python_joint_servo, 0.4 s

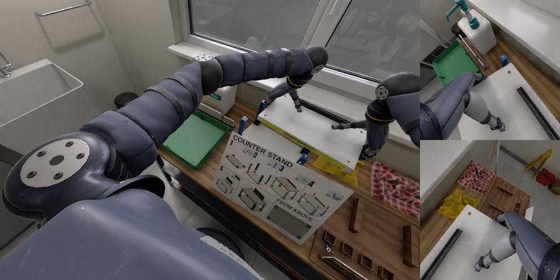R joints 78 20 -72 67 58 -105 140, 657 -143 300, 17 37 -91, -6 -92 -38, 96, tips 15 -12 123, 21 108 123, 4 107 125, -13 107 122, -28 104 102. L joints 85 13 -84 56 68 -94 128, 682 95 299, 8 -40 -91, -14 -91 39, 96, tips 15 12 123, 21 -110 122, 4 -106 126, -12 -107 121, -28 -106 101. Torso joints 799. Base. Head 37 54. Camera 110 44 740, 47 35 -81, 60 -80 0
right.servo_j([1.356, 0.343, -1.248, 1.173, 1.017, -1.824, 2.436])
right.gripper.move(0.096)
right.move_thumb(0.015, -0.012, 0.123)
right.move_index(0.021, 0.108, 0.123)
right.move_middle(0.004, 0.107, 0.125)
right.move_ring(-0.013, 0.107, 0.122)
right.move_little(-0.028, 0.104, 0.102)
left.servo_j([1.482, 0.222, -1.468, 0.982, 1.180, -1.633, 2.235])
left.gripper.move(0.096)
left.move_thumb(0.015, 0.012, 0.123)
left.move_index(0.021, -0.110, 0.122)
left.move_middle(0.004, -0.106, 0.126)
left.move_ring(-0.012, -0.107, 0.121)
left.move_little(-0.028, -0.106, 0.101)
torso.move(0.799)
base.move(0.000, 0.000, 0.000)
head.move(0.647, 0.941)

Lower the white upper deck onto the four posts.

right.servo_j([1.310, 0.198, -1.277, 0.988, 0.945, -1.694, 2.426])
right.gripper.move(0.089)
right.move_index(0.020, 0.087, 0.128)
right.move_little(-0.029, 0.104, 0.102)
left.servo_j([1.411, 0.208, -1.470, 0.857, 1.136, -1.494, 2.132])
left.gripper.move(0.090)
left.move_index(0.021, -0.091, 0.128)
left.move_middle(0.005, -0.098, 0.127)
left.move_ring(-0.012, -0.096, 0.124)
left.move_little(-0.030, -0.108, 0.099)
head.move(0.646, 0.941)
